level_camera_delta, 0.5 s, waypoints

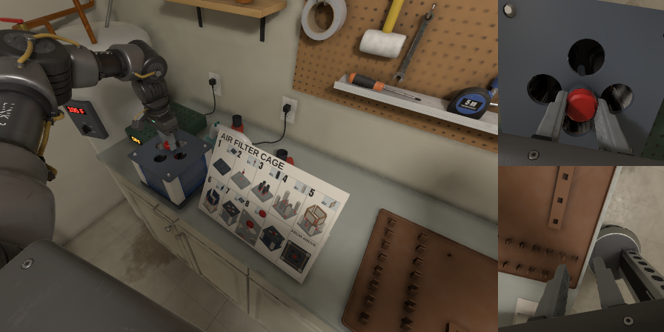R 477 389 20, 0 100 0, -9 0 -100, 30. L -275 519 608, 0 100 0, -77 0 64, 33. Base. Head 25 46. Camera 1587, 0 72 70, 100 0 0

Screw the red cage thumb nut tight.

R500500500 L499500500500513500490 B500500500 E500500
